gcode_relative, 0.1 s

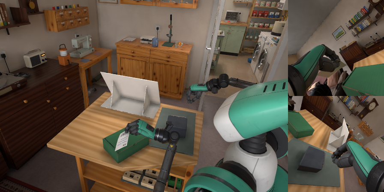R 457 -321 219, 24 7 -97, 93 28 25, 0, tips 15 41 124, 24 50 125, 6 50 124, -10 41 60, -22 41 54. L 545 90 177, 73 43 -53, -45 -29 -85, 0, tips 15 -42 123, 23 -52 125, 5 -52 125, -10 -43 56, -22 -42 51. Base. Camera 2 579 791, 59 -64 -49, -72 -69 3

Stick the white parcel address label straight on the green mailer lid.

T1 G91 G1 X0.3 Y-0.8 Z-0.5
T2 G91 G1 X0.3 Y-0.8 Z-0.2
M100 (base) 2.6 4.4 0.0
